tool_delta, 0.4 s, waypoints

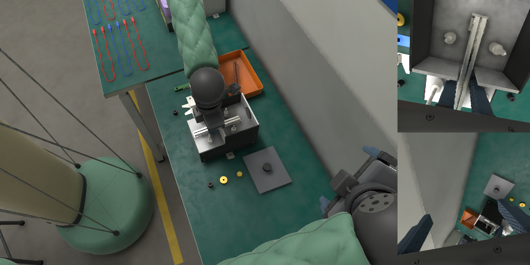R 223 507 160, 18 80 57, -58 56 -60, 110. L -32 746 409, 0 100 0, 33 0 -94, 22. Base. Camera 836, -8 88 46, 100 10 0

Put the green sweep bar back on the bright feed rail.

R500500500 L501500493500500500507 B500500500
